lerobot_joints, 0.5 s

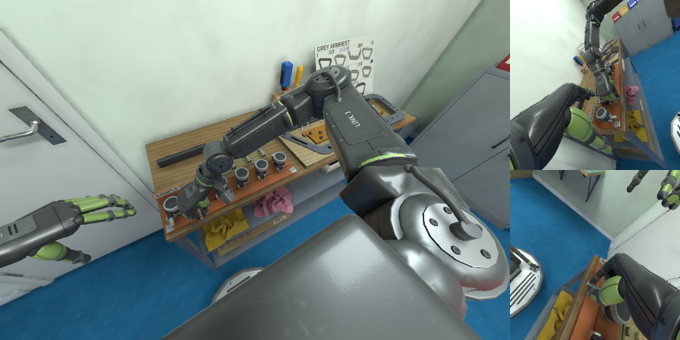R joints 94 30 -116 112 92 -31 -11, 362 4 44, -2 -1 -100, 3 100 -1, 0, tips 15 36 124, 16 57 125, 7 45 62, -10 43 56, -22 42 51. L joints 54 84 -52 134 114 -44 -31, 335 171 196, 10 -29 -95, -33 89 -31, 96, tips 15 12 123, 21 -106 124, 4 -106 125, -13 -107 122, -28 -104 102. Torso joints 411. Base. Head -30 52. Camera 87 -36 553, 53 -31 -79, -50 -87 0
{"right_j1.pos": 93.6, "right_j2.pos": 30.3, "right_j3.pos": -115.8, "right_j4.pos": 112.3, "right_j5.pos": 91.9, "right_j6.pos": -30.7, "right_j7.pos": -11.1, "right_grip.pos": 0, "right_thumb_x.pos": 15.0, "right_thumb_y.pos": 36.3, "right_thumb_z.pos": 124.0, "right_index_x.pos": 15.9, "right_index_y.pos": 57.1, "right_index_z.pos": 125.2, "right_middle_x.pos": 6.7, "right_middle_y.pos": 45.1, "right_middle_z.pos": 62.3, "right_ring_x.pos": -10.2, "right_ring_y.pos": 43.4, "right_ring_z.pos": 55.6, "right_little_x.pos": -21.8, "right_little_y.pos": 41.7, "right_little_z.pos": 50.7, "left_j1.pos": 54.4, "left_j2.pos": 83.8, "left_j3.pos": -52.5, "left_j4.pos": 134.2, "left_j5.pos": 114.1, "left_j6.pos": -43.9, "left_j7.pos": -30.6, "left_grip.pos": 100, "left_thumb_x.pos": 15.0, "left_thumb_y.pos": 12.0, "left_thumb_z.pos": 123.1, "left_index_x.pos": 21.1, "left_index_y.pos": -105.6, "left_index_z.pos": 124.2, "left_middle_x.pos": 4.0, "left_middle_y.pos": -106.2, "left_middle_z.pos": 125.3, "left_ring_x.pos": -12.6, "left_ring_y.pos": -106.9, "left_ring_z.pos": 121.5, "left_little_x.pos": -28.2, "left_little_y.pos": -104.4, "left_little_z.pos": 102.2, "t1.pos": 411.4, "forward.pos": 0.0, "left.pos": 0.0, "turn_left.pos": 0.0, "pan.pos": -30.0, "tilt.pos": 52.1}

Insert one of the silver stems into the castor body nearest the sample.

{"right_j1.pos": 93.3, "right_j2.pos": 29.9, "right_j3.pos": -115.4, "right_j4.pos": 109.7, "right_j5.pos": 95.7, "right_j6.pos": -31.1, "right_j7.pos": -15.4, "right_grip.pos": 0, "right_thumb_x.pos": 16.1, "right_thumb_y.pos": 46.7, "right_thumb_z.pos": 120.8, "right_index_x.pos": 17.1, "right_index_y.pos": 47.3, "right_index_z.pos": 121.8, "right_middle_x.pos": 6.6, "right_middle_y.pos": 45.1, "right_middle_z.pos": 62.1, "right_ring_x.pos": -10.3, "right_ring_y.pos": 43.7, "right_ring_z.pos": 55.3, "right_little_x.pos": -21.4, "right_little_y.pos": 41.7, "right_little_z.pos": 50.7, "left_j1.pos": 54.4, "left_j2.pos": 83.8, "left_j3.pos": -52.4, "left_j4.pos": 134.2, "left_j5.pos": 114.1, "left_j6.pos": -43.9, "left_j7.pos": -30.6, "left_grip.pos": 100, "left_thumb_x.pos": 15.0, "left_thumb_y.pos": 11.9, "left_thumb_z.pos": 123.1, "left_index_x.pos": 21.1, "left_index_y.pos": -105.6, "left_index_z.pos": 124.2, "left_middle_x.pos": 4.0, "left_middle_y.pos": -106.2, "left_middle_z.pos": 125.3, "left_ring_x.pos": -12.6, "left_ring_y.pos": -106.9, "left_ring_z.pos": 121.5, "left_little_x.pos": -28.2, "left_little_y.pos": -104.3, "left_little_z.pos": 102.2, "t1.pos": 411.2, "forward.pos": 0.1, "left.pos": 0.2, "turn_left.pos": 0.0, "pan.pos": -30.0, "tilt.pos": 52.1}
